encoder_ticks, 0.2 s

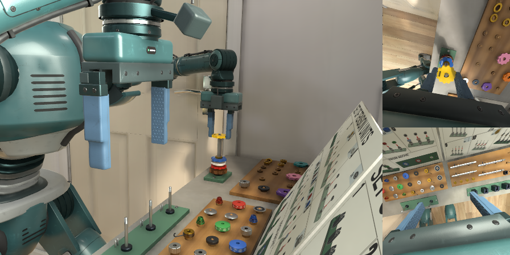R joints 89 43 -62 115 -78 115 -105, 379 -174 235, 0 0 -100, 0 -100 0, 110. L joints 84 97 -77 129 96 -95 -58, 292 394 134, -1 -1 -100, 100 -1 -1, 42. Torso joints 322. Base. Camera 589 -485 326, -40 90 -19, 91 41 2
3060,2541,1345,3361,1159,3356,848,110,3007,3153,1169,3520,3136,963,1391,42,322,0,0,2048

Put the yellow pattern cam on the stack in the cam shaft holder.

3060,2541,1345,3361,1159,3356,848,110,3001,3155,1164,3522,3129,974,1389,30,322,0,0,2048
